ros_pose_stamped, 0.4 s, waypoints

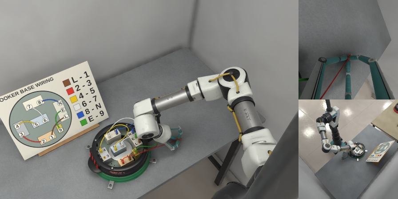R 475 -267 15, 2 -60 -80, -85 -43 30, 8, tips 0 -11 200, 9 5 199, -9 5 200. Base. Camera -43 218 1127, 54 -34 -77, -52 -85 1
pose: {position: {x: 0.4749, y: -0.2674, z: 0.0151}, orientation: {x: 0.828, y: -0.463, z: 0.162, w: 0.271}}
gripper: {position: 0.0079}
thumb: {thumb_x: 0.0000, thumb_y: -0.0107, thumb_z: 0.1998}
index: {index_x: 0.0086, index_y: 0.0049, index_z: 0.1992}
middle: {middle_x: -0.0091, middle_y: 0.0053, middle_z: 0.1999}
base: {forward: 0.0000, left: 0.0000, turn_left: 0.000}

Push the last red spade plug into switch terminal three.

pose: {position: {x: 0.4749, y: -0.2695, z: 0.0182}, orientation: {x: 0.818, y: -0.456, z: 0.180, w: 0.302}}
gripper: {position: 0.0071}
thumb: {thumb_x: 0.0000, thumb_y: -0.0102, thumb_z: 0.1989}
index: {index_x: 0.0087, index_y: 0.0050, index_z: 0.1992}
middle: {middle_x: -0.0079, middle_y: 0.0047, middle_z: 0.1997}
base: {forward: 0.0000, left: 0.0001, turn_left: 0.000}
